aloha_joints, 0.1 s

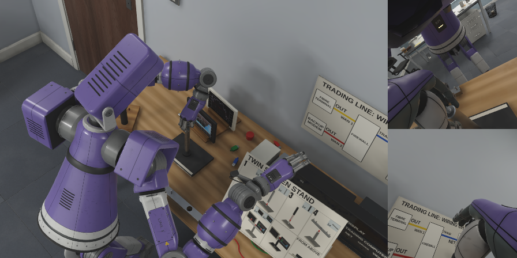R joints -23 37 68 130 41 -28 35, 354 -555 1147, 79 -22 -57, 47 -40 79, 96, tips 15 -12 123, 21 106 124, 4 106 125, -12 107 122. L joints 107 -11 -90 46 117 -107 -120, 433 -104 981, 0 0 -100, 100 -3 0, 20, tips 13 -30 124, 24 -66 126, 6 -63 125, -10 -43 56. Torso joints 458. Base. Camera -533 -695 2320, 55 32 -77, 54 -84 3
[1.871, -0.192, -1.572, 0.802, 2.034, -1.869, -2.103, 0.21, 0.013, -0.030, 0.124, 0.024, -0.066, 0.126, 0.006, -0.063, 0.125, -0.010, -0.043, 0.056, -0.401, 0.640, 1.195, 2.262, 0.715, -0.493, 0.611, 1.00, 0.015, -0.012, 0.123, 0.021, 0.106, 0.124, 0.004, 0.106, 0.125, -0.012, 0.107, 0.122, 0.458, 0.000, 0.000, 0.000]

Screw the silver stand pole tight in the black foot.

[1.871, -0.192, -1.572, 0.802, 2.034, -1.869, -2.103, 0.26, 0.014, -0.027, 0.124, 0.024, -0.068, 0.126, 0.006, -0.066, 0.124, -0.010, -0.042, 0.057, -0.401, 0.640, 1.195, 2.262, 0.715, -0.493, 0.611, 1.00, 0.015, -0.012, 0.123, 0.021, 0.106, 0.124, 0.004, 0.106, 0.125, -0.013, 0.107, 0.122, 0.458, 0.000, 0.000, 0.000]
